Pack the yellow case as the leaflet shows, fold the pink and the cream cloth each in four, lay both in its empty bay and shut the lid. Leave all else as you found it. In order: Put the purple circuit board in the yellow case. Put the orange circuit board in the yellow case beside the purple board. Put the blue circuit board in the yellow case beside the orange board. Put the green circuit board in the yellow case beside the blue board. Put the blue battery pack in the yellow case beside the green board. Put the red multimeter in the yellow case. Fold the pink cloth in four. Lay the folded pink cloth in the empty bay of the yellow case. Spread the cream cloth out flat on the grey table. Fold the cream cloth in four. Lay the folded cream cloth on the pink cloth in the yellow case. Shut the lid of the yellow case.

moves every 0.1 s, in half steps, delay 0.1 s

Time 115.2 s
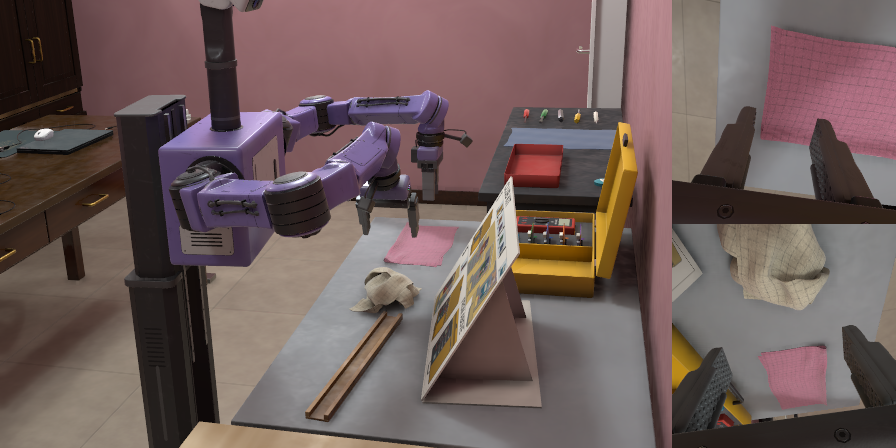C519 R522659689510593536404500527091e481611593 L552674790499600500473500404046e482626835

L499592504e494514500
L499576503e497516499
L498560501e498512501
L500540500e496508501
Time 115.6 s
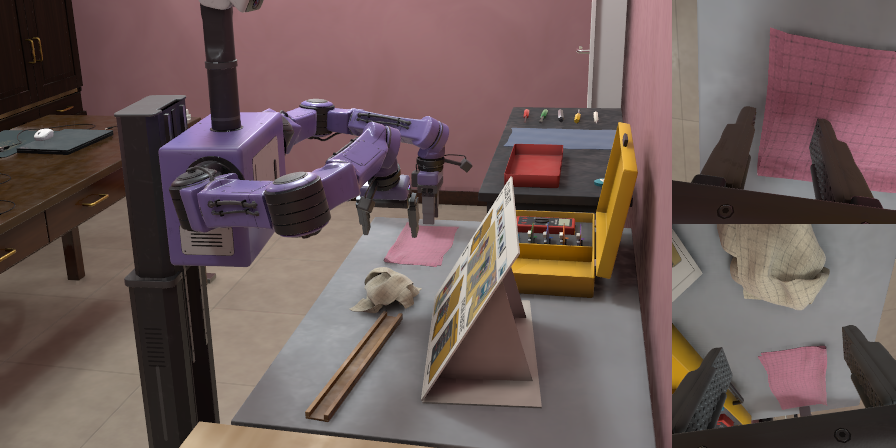C519 R522659689510593536404500527091e481612593 L552689790499600500473500404046e481629835

L500524500e498506501
L500512500
hold
hold
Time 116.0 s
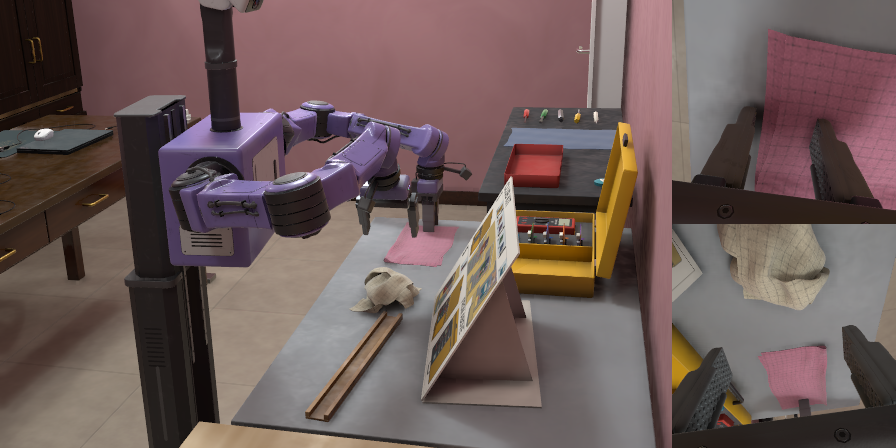C519 R522659689510593536404500527091e481612593 L551693790500600500473500404046e481630835

L500504500500500500460
L500504500500500500460
L500504500500500500460
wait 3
L501504502502500499490
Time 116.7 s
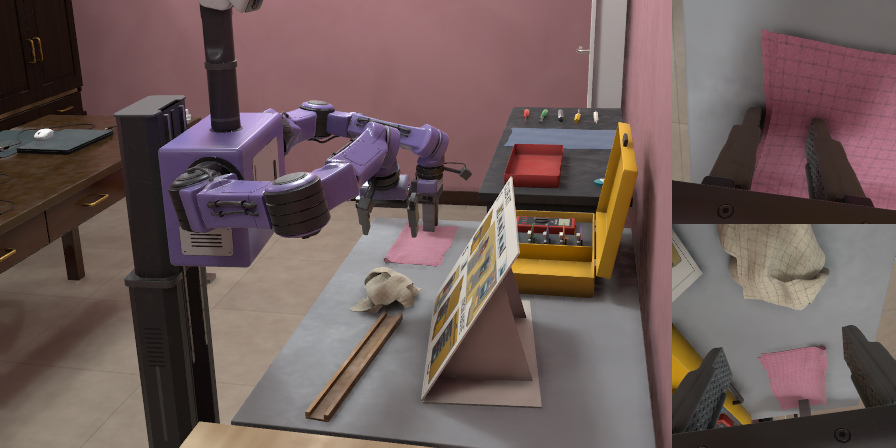C519 R522659689510593536404500527091e481612593 L552693790500600499473499404023e481630835

L501504502502500499495
hold
R502500499
hold
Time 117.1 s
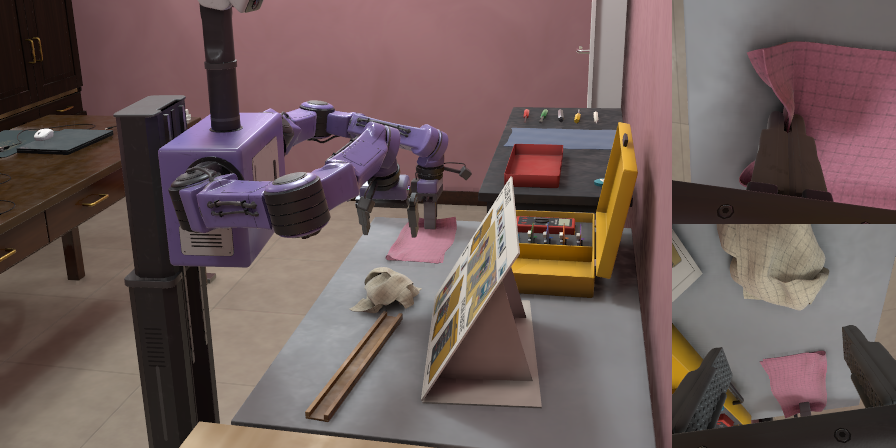C519 R522659689510593536404500527091e481612593 L552693790500600500473500404003e481630835

hold
L499492498
L497478492
L495456485502500499500
L491436474504500499500
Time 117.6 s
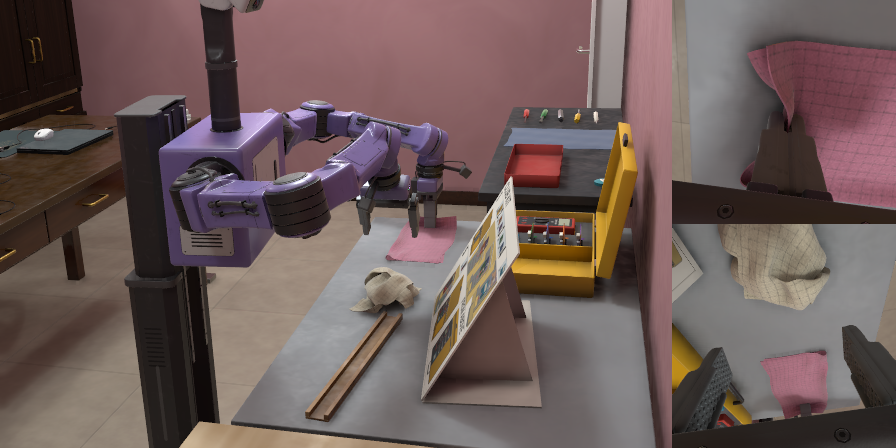C519 R522659689510593536404500527091e481612593 L551691790500600500473500404003e481630835

L488426460512500498500
L485428444520500495500
L482436434528500495500
L479446427532500493500
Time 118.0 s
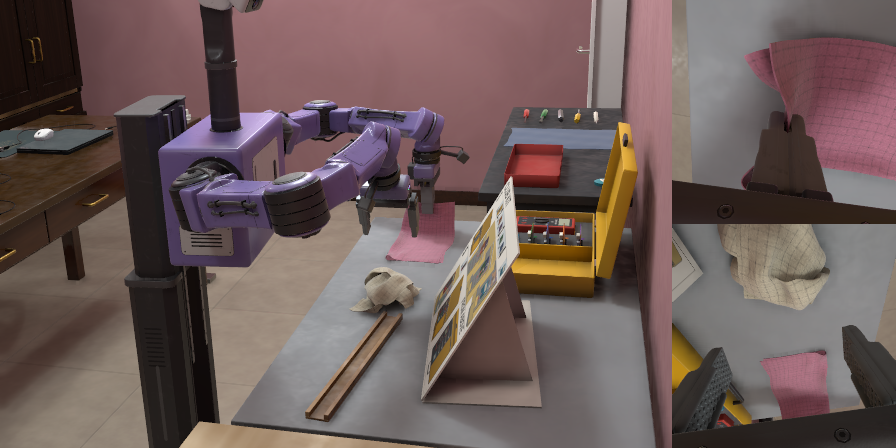C519 R522659689510593536404500527091e481612593 L549679782502600508473508404003e484629834

L479458420535500490500e582510451
L477470415535500490500e589504440
L478486412535500490500e591486433
L478500410533500491500e592462422
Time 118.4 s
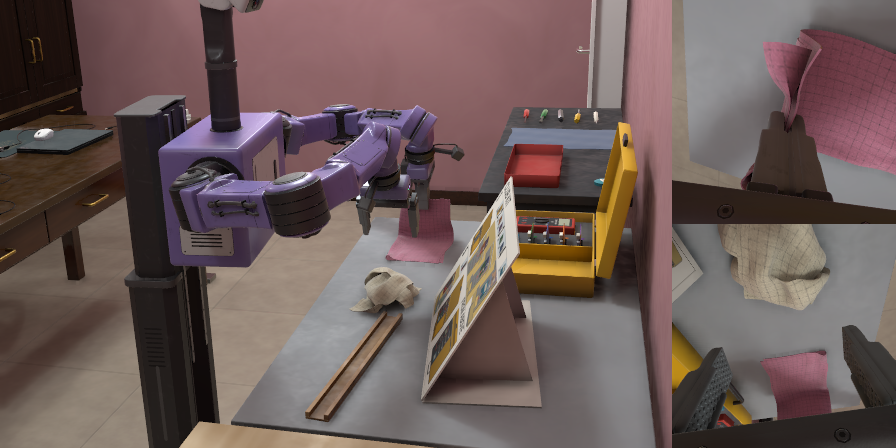C519 R522659689510593536404500527091e481612593 L545672768507596527474528408003e497631827

Re502508499 L477514415531500492500e584448418
L477526421526500491500e574444413
L478538429523500492500e564450410
L480546435519500494500e556458409
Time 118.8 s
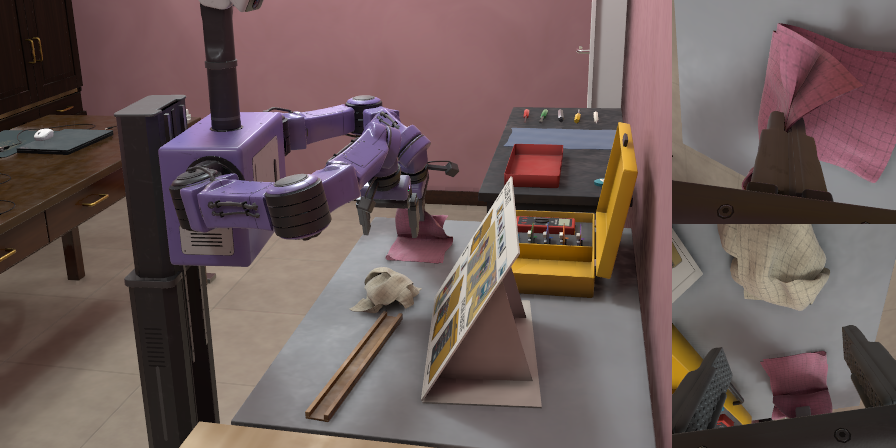C519 R522659689510593536404500527091e481612593 L541674753512589544476546415003e512623812

L482548443515500495500e545470417
L484548448511500496500
L487546456508500497500
L488544460506500498500
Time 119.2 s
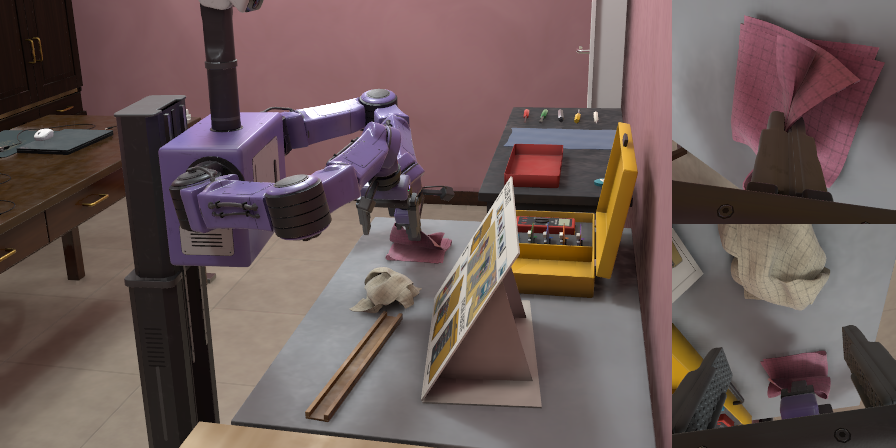C519 R522659689510593536404500527091e481613593 L538683744515584553477555419003e521617797

L492536469504500499500
L493526479504500499523
L496514489
hold
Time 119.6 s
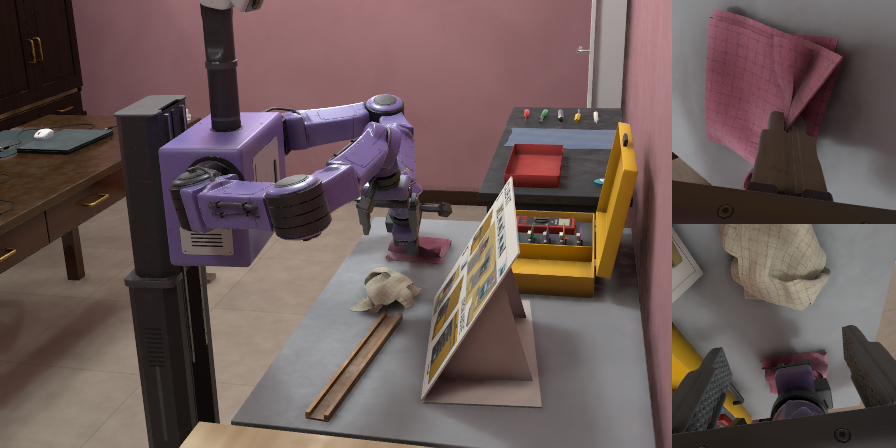C519 R522659689510593536404500527091e481613593 L537689739516582555478557421017e524620789

L499502498
L499500498
L499500490496500501500
L495498479492500503500
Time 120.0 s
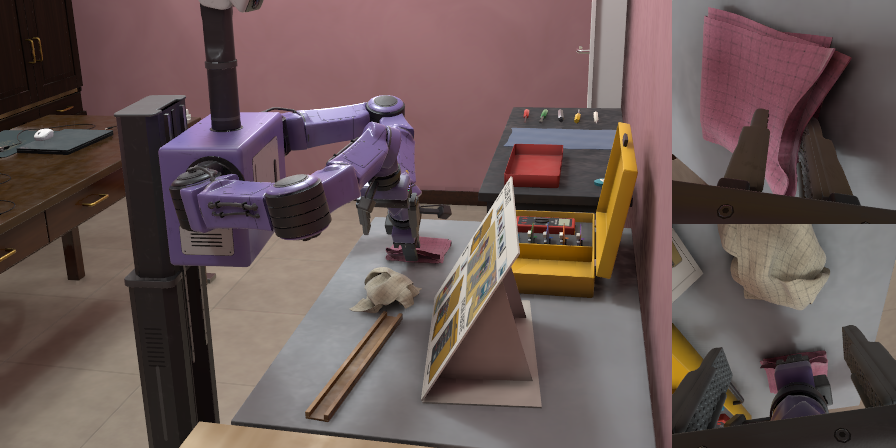C519 R522659689510593536404500527091e481613593 L536689738516582555478557421026e525620788

L491488467487500505500
L489476462483500506500
L493454475477500506500e491492524
L499436496473500507522e481492555
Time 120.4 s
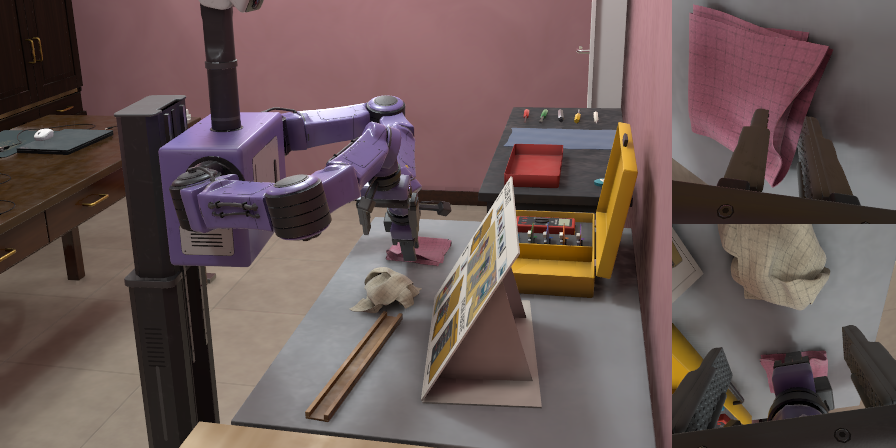C519 R522659689510593536404500527091e481613593 L535687732514586549476550417026e525620787

L508434531467500509500
L516442560465500510500
L522454583462500511500
L526460595460500512500
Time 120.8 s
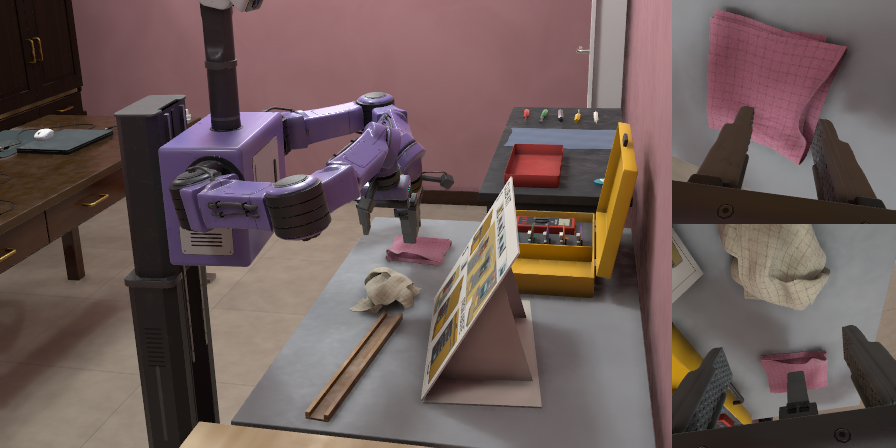C519 R522659689510593536404500527091e481613593 L537676738509595530474532409048e519620801

L527462598460500512500
L524464595463500510500
L520470578471500508500
L514478554479500505500
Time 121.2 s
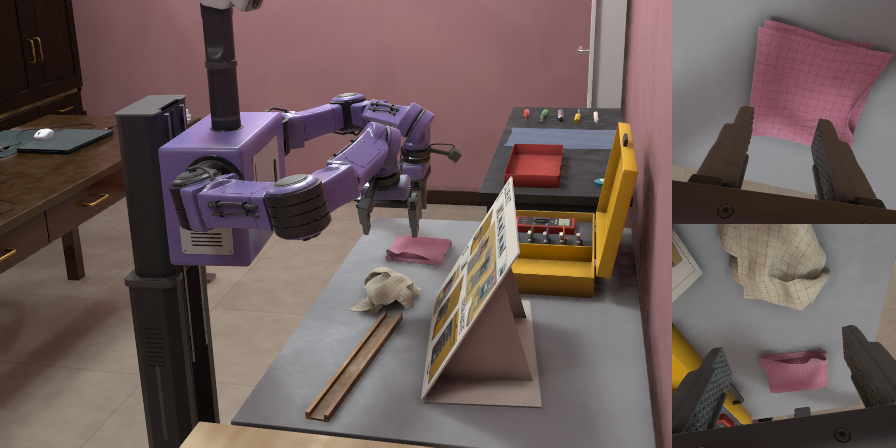C519 R522659689510593536404500527091e481613593 L541669754502600507473507404048e503623822

L508488529
hold
hold
hold
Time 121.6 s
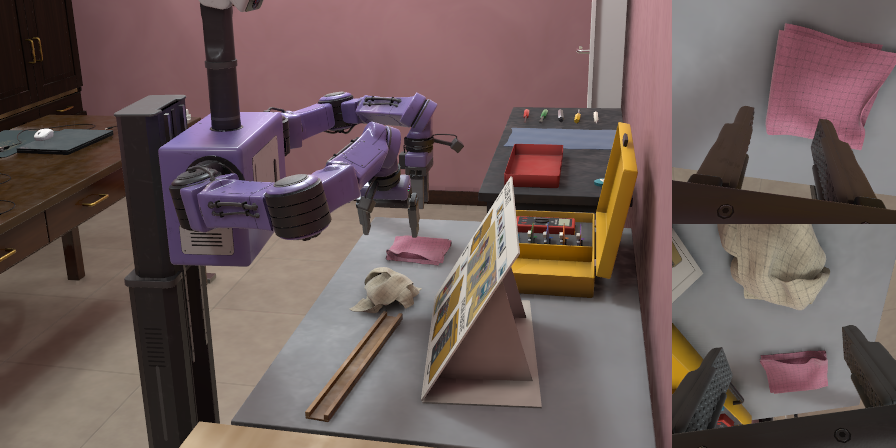C519 R522659689510593536404500527091e481613593 L543667760500600500473500404048e495623828

L502514499500502500500
Re501500502 L501532497e500516500
L503560497500506500500e498528501
L502582495500508500500
L502592495500508500500
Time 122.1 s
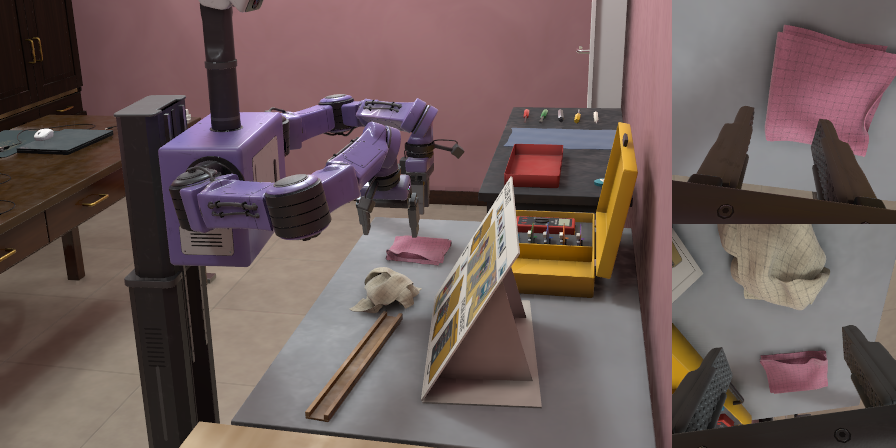C519 R522659689510593536404500527091e481613593 L543672759500600500471500404048e495625828

L501590496500506500500
L501576497
L500560500
L500540500
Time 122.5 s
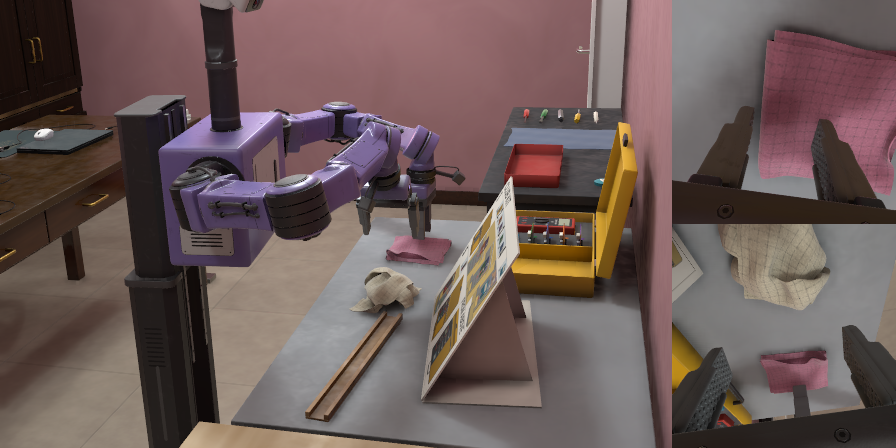C519 R522659689510593536404500527091e481613593 L543687759500600500467500405048e496630828

L500524500
L500512500
hold
hold
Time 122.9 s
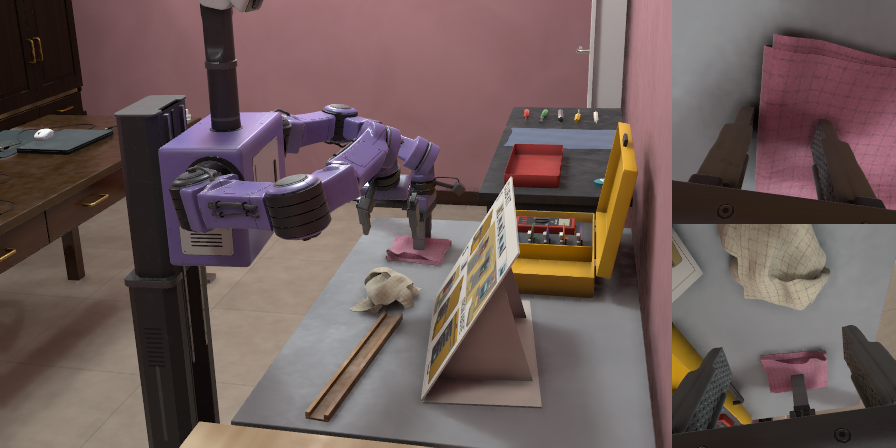C519 R522659689510593536404500527091e481613593 L543692759500600500467500405048e496631828

L500506500500500500460
L500506500500500500460
L498506501500500500460
L499506503503500501493
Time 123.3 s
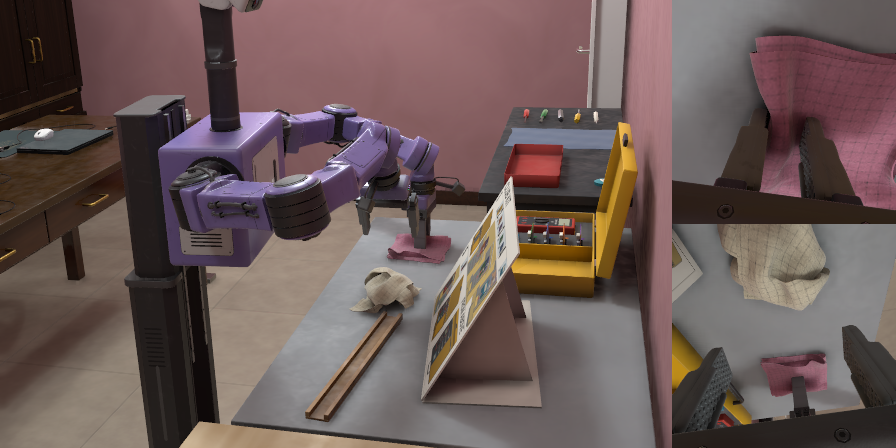C519 R522659689510593536404500527091e481613593 L543692758500600499467499406014e496631828

L498506501501500502495
hold
hold
hold
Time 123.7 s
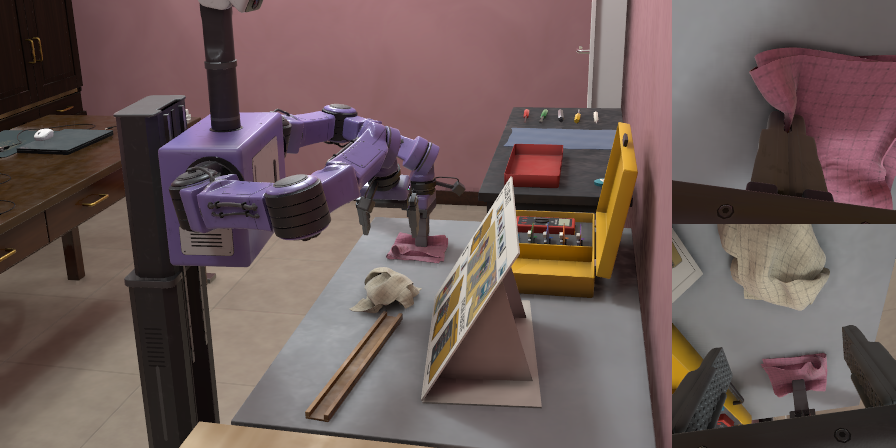C519 R522659689510593536404500527091e481613593 L543692759500600500467500406004e496631828

R497502499501506502460 L499494498500496500500
R496504495499512504460 L501480496500490500500
R490506491498524507460 L501454491500480500500
R487508486499534509482 L502428487500472500500
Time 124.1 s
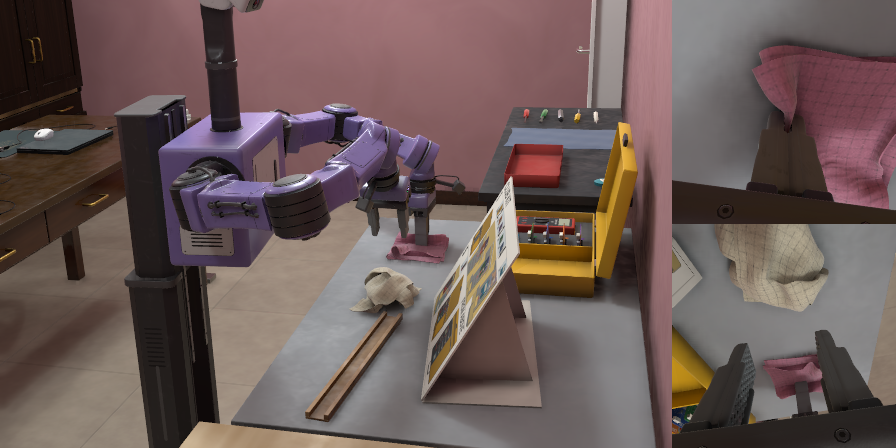C519 R521659688510593535405499531037e481612593 L544691758500600499471499404004e496631828

R483510482499542511500 L506410479500466500500
R483510481499544511500 L512402473499462498500e527476480
R481512481498544513500 L517394464499458496500
R481512481498544513500e487490492 L524392458498456494500
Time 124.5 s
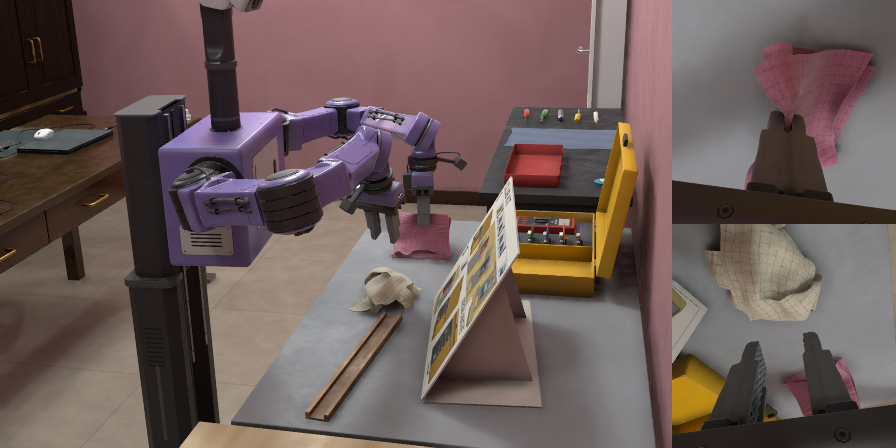C519 R519661686513594532416494553032e478610591 L545675754501600499491499400004e498627826

R481510481498544513500e487490492 L530394452497456492500
R481510481498544511500e487490494 L535404448495456491500
R481510481498544511500 L543420445495456491500
R481512481498546511500 L550438443492456490500
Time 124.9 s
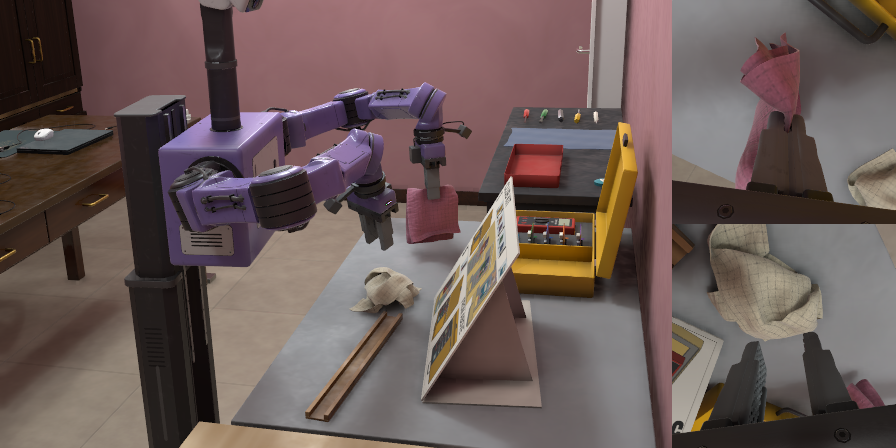C519 R515663682514595527433488574032e476608590 L550657746506600498517497402004e505620820

R481512481498546513500 L558458440490456491500
R481512481500546513500 L563472436490456491500
R481510481500544513500 L567482435490456491500
R481510481498544511500e490492495 L568486434490456489500e539492440
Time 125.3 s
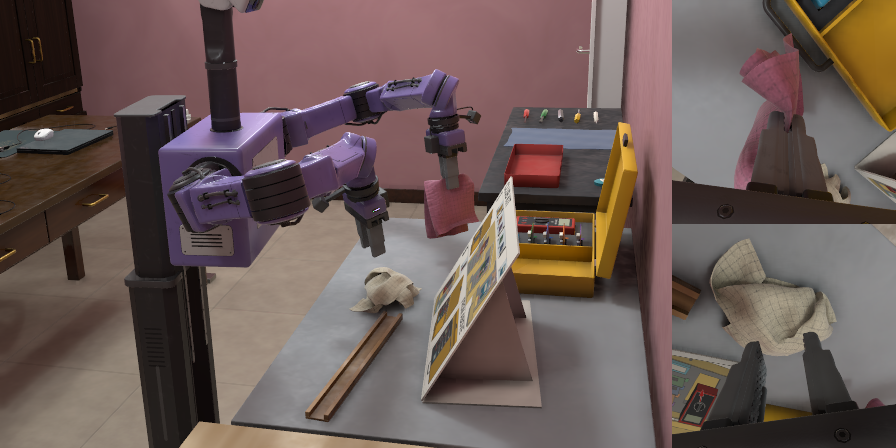C519 R512665679514596523457485589032e473605589 L560650736511599495542491410004e513614811

R481510481498544511500 L568490434490456489500e536496439
R481512481498544511500 L571492436490456489500e533494436
R481512481498544513500 L575496436489456487500e530496435
R481512481498544513500 L580502437487458487500e529500431
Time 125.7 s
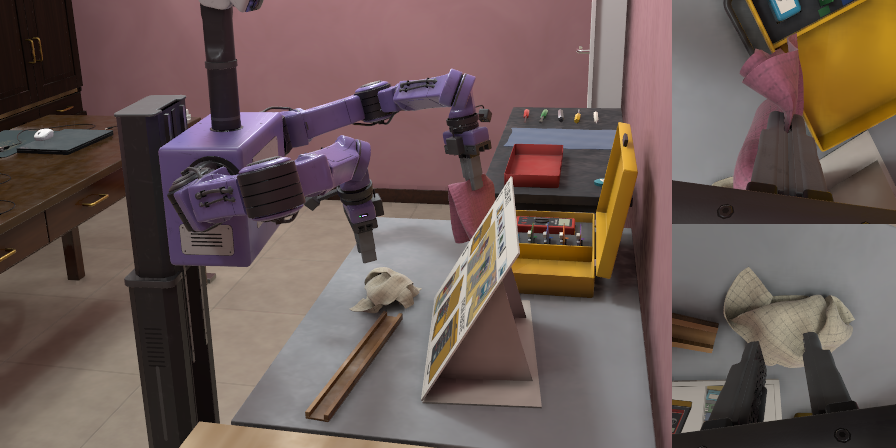C519 R509667676513597518484484597032e471603588 L572648724518598494564483425004e519612799

R479510482498544513500 L587512439485458488500e529510429
R479510482498546511500 L596522442485458486500
R479510482498546511500 L603530444483458487500
R479510482499544511500 L606536447482460485500
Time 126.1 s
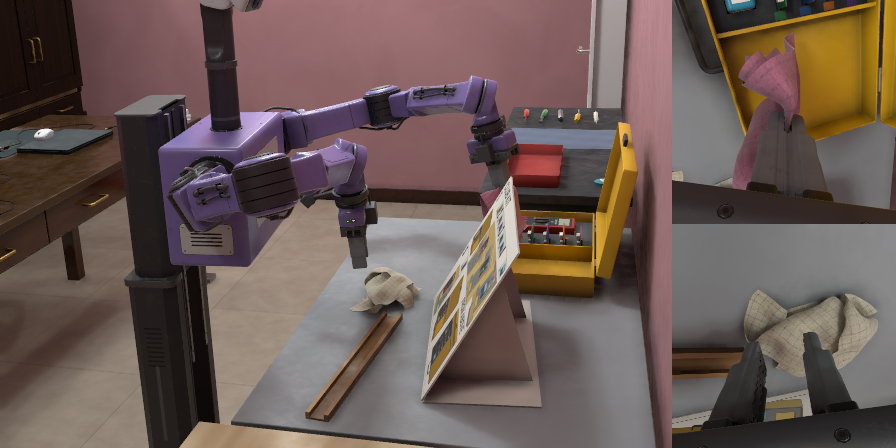C519 R505668673510598514512485598032e469601588 L587650713527596492579473445004e524613787

R480510484500544513500 L606538447482460485500e516524412
R480510484500544513500 L603536450484462484500e512524405
R480510484498544513500 L585532458485470488500e507522415
R480510484498542511500 L562522472490478491500
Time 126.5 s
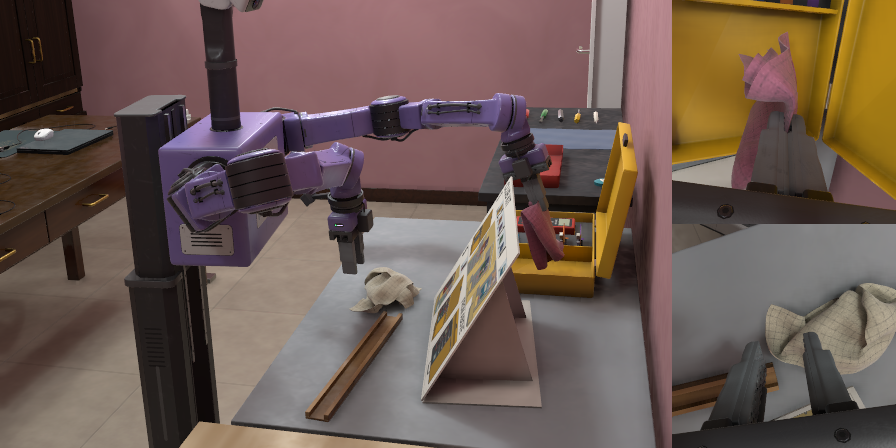C519 R502670670506599512539487591032e467600587 L605656704535593490587463468004e527616771

R483508487497534510500 L535514486494488494500
R489506491498524507500
R494504494499514504500
hold
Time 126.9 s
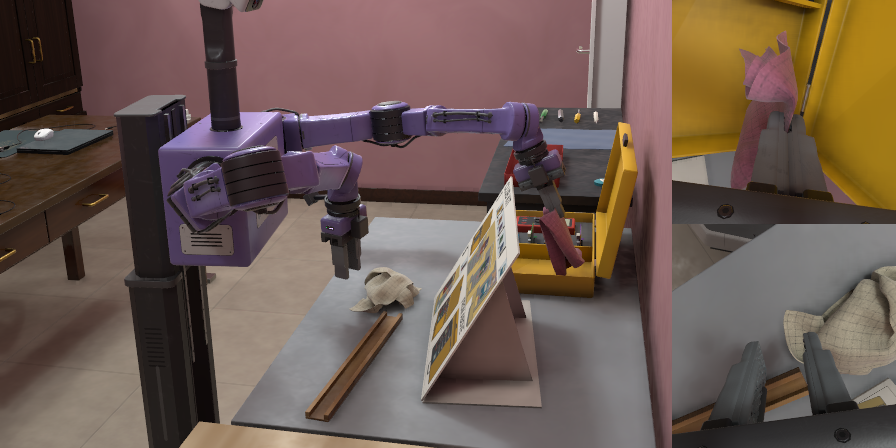C519 R499672667503599510556490582032e465598587 L611658701539591489588459476004e527618762

hold
hold
L500500500
hold
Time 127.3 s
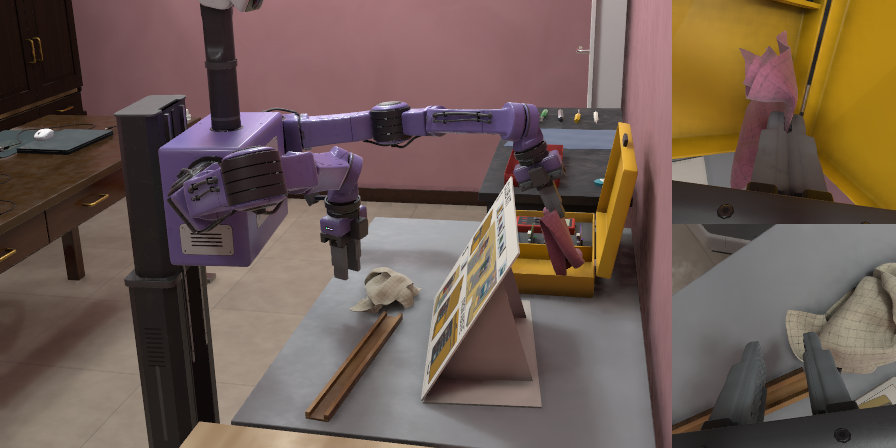C519 R499672667502599510558490581032e465598587 L611658701539591489588459476004e527618762

hold
hold
hold
hold
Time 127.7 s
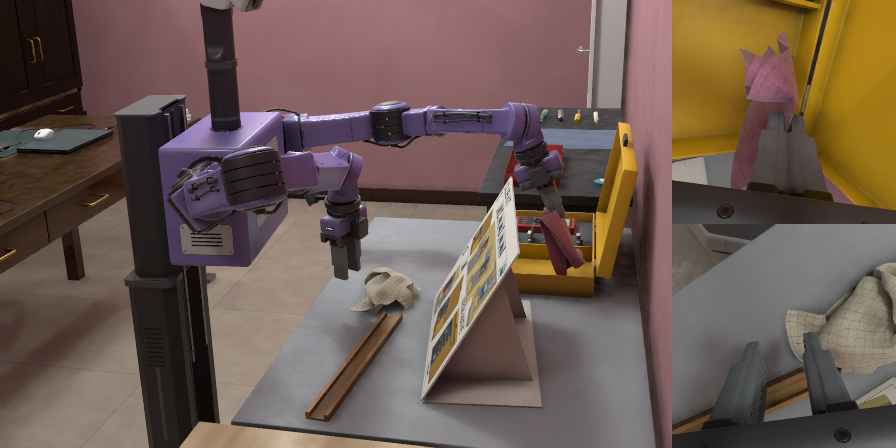C519 R499672667502599510558490581032e465598587 L611658701539591489588459476004e527618762

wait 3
L496508501499498498500
L491522503
L479542507498500494500
L469558508497500492500
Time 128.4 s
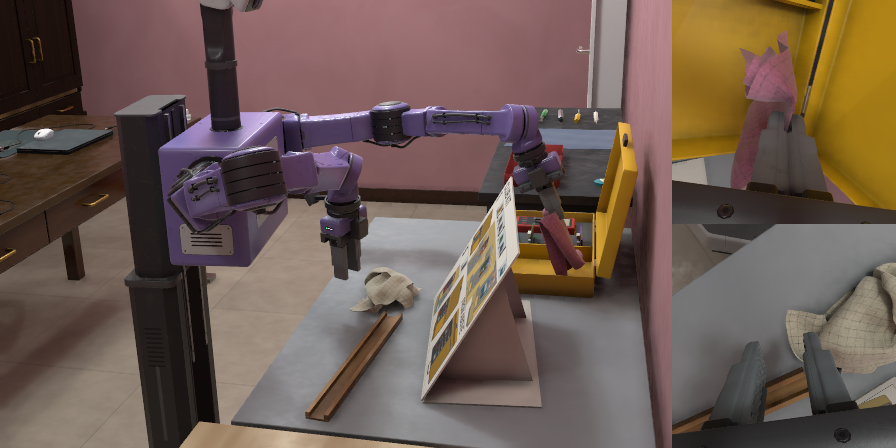C519 R499672667502599510558490581032e465598587 L611659701540591489588459476004e527618764

L458568512e498532568
L451570512499500496500
L446568514
L443564513
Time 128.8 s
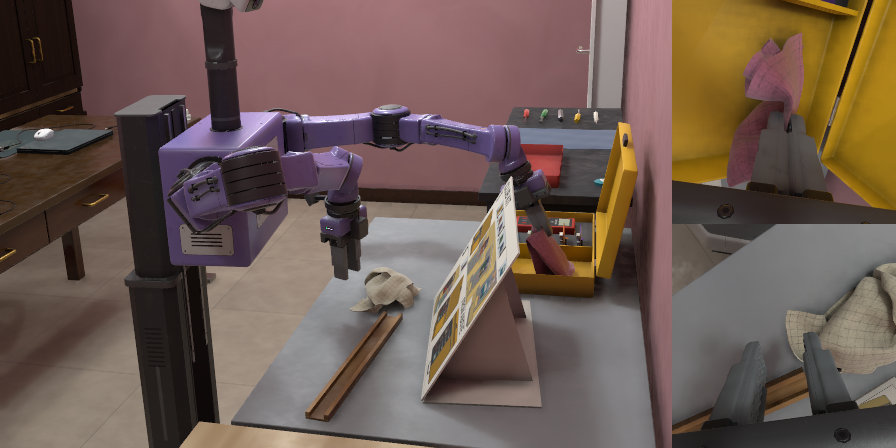C519 R499672667502599510558490581032e465598587 L604670703543589488586455477004e527623774

L442560516501500502500
L444556515501500504500e493522536
L446552514502500506500
L450546513501500508500
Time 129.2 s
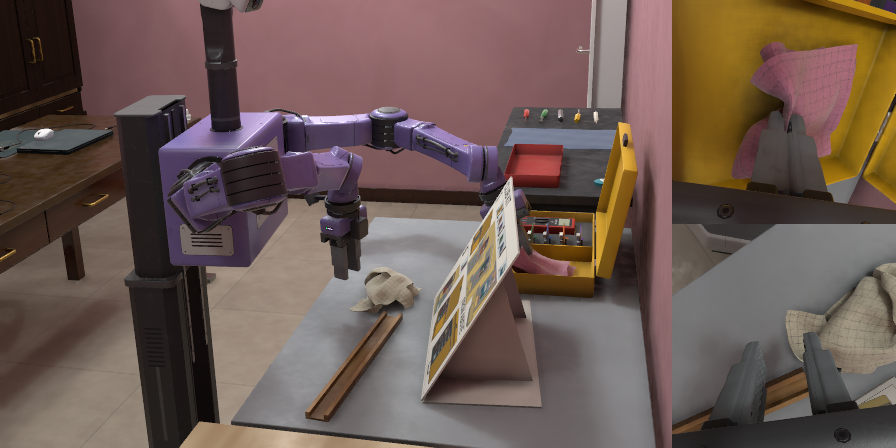C519 R499672667502599510558490581032e465599587 L595681706543589488586455477004e526626783

L460534512501500508500
L469524508502500506523
L482514504501500504500
hold
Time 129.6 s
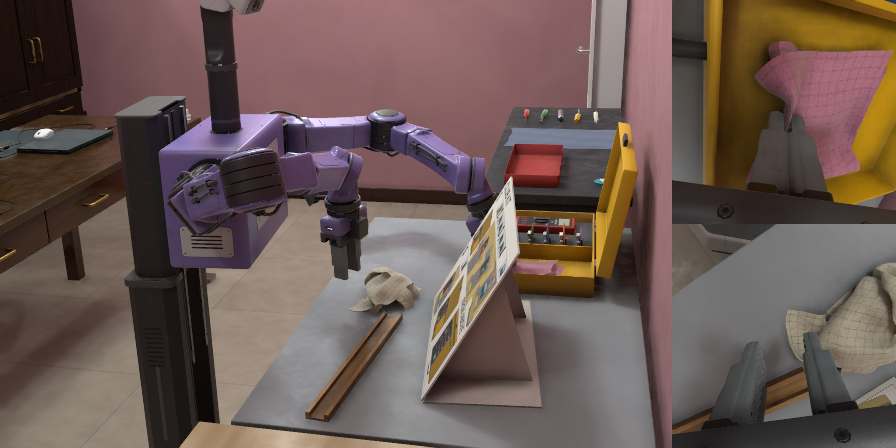C519 R499672667502599510558490581032e464599587 L587688708540591489588459476014e525628787

hold
L498498501501500502500
L491486503503500509500
L482468504504500518500
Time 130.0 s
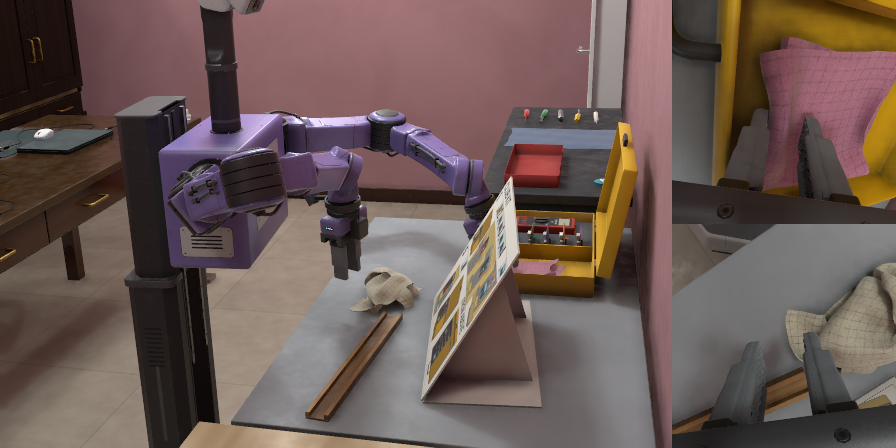C519 R499672667502599510558490581032e464599587 L586688708539592489588460476027e525628787

L482444504505500521500e503474490
L481426500507502521500e502464487
L467416496507508521500e502458487
R498500501 L445414493509514520500e499452492
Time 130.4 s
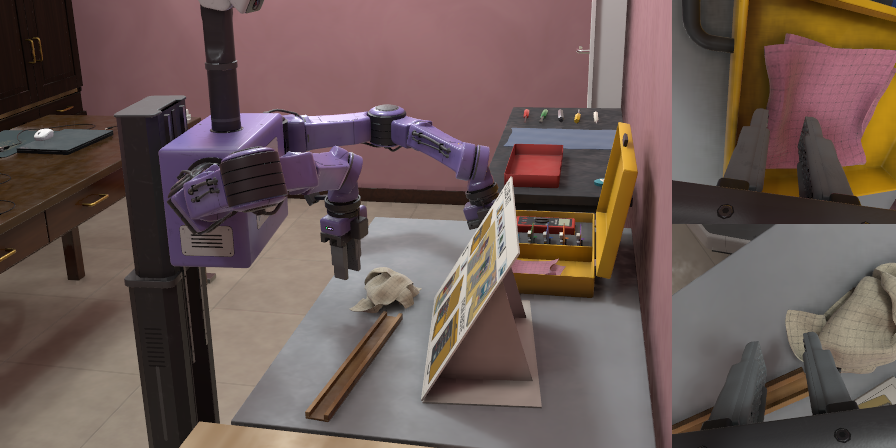C519 R499672667502599510558490581032e465598587 L583680709529595492592470475027e525624786

L420418489509518520500e497456499
Re501502497 L402430487510522518514
L390456483508524518500
L383482481508526516500
